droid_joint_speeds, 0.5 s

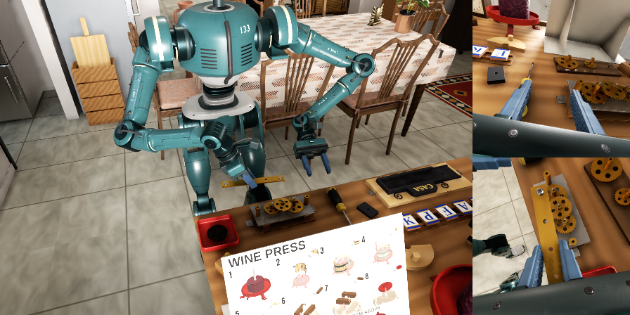R joints 43 26 -51 101 -116 80 -27, 450 -17 148, 7 51 -86, 99 -14 0, 24. L joints 49 62 -112 121 -47 -67 -63, 418 234 100, 95 -10 -31, -12 -99 -2, 57. Torso joints 438. Base. Camera 1154 -261 816, -76 21 -61, 28 96 -1

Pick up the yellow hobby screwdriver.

[0.20, -0.50, -0.16, -0.74, 0.01, -0.13, -0.40, 0.99, -0.32, -0.21, -0.07, -0.66, -0.63, -0.43, 0.67, 0.49, 0.002, 0.000, 0.000, 0.000]
